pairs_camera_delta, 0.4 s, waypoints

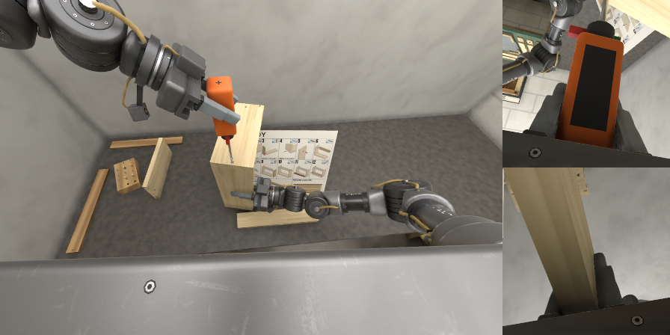R -57 81 654, -99 -13 7, -15 84 -52, 18. L -38 -112 346, 76 26 60, -13 -84 53, 42. Base. Camera 764, 0 -53 -85

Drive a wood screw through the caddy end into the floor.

R: position x=-1 y=+0 z=+0 rotation rx=-0.2 ry=-0.2 rz=-0.4 grip=-18 | L: position x=+0 y=+3 z=+6 rotation rx=-0.1 ry=+0.1 rz=+0.4 grip=-10 | base forward=+0 left=+0 turn_left=+0.0
